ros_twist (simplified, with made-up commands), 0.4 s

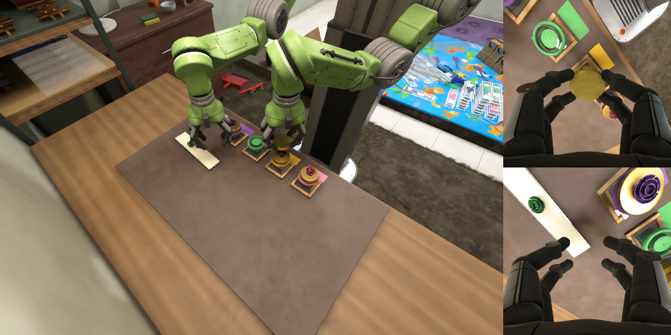R 554 -133 97, -1 0 -100, -78 62 1, 44, tips 19 -30 147, 18 30 147, -18 30 147, -18 -30 147. L 445 41 128, -8 -4 -100, -75 67 3, 35, tips 19 26 146, 18 -25 146, -18 -24 146, -18 25 146. Base. Camera 816 276 606, -42 -40 -81, -66 75 -3

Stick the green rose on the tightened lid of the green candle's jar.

right_twist: {linear: {x: 0.078, y: -0.183, z: -0.070}, angular: {x: 0.00, y: 0.00, z: 0.00}}
right_gripper: {position: 0.044}
right_thumb: {thumb_x: 0.000, thumb_y: 0.000, thumb_z: 0.000}
right_index: {index_x: 0.000, index_y: 0.000, index_z: 0.000}
right_middle: {middle_x: 0.000, middle_y: 0.000, middle_z: 0.000}
right_ring: {ring_x: 0.000, ring_y: 0.000, ring_z: 0.000}
left_twist: {linear: {x: 0.031, y: -0.182, z: -0.064}, angular: {x: 0.01, y: 0.07, z: 0.53}}
left_gripper: {position: 0.020}
left_thumb: {thumb_x: 0.000, thumb_y: 0.000, thumb_z: 0.000}
left_index: {index_x: 0.000, index_y: 0.000, index_z: 0.000}
left_middle: {middle_x: 0.000, middle_y: 0.000, middle_z: 0.000}
left_ring: {ring_x: 0.000, ring_y: 0.000, ring_z: 0.000}
cmd_vel: {linear: {x: 0.000, y: 0.000}, angular: {z: 0.000}}
